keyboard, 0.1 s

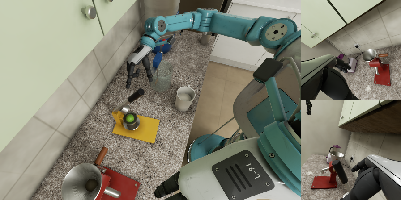R -48 452 362, 4 83 -56, -79 -32 -53, 65, tips 15 -8 124, 15 101 125, 6 44 74. L 66 274 14, 0 100 0, 92 0 40, 96, tips 15 12 123, 21 -106 124, 4 -106 125. Camera 796, -1 85 53, 100 1 0

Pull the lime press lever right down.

R> a4 r5 s4 q3 j1
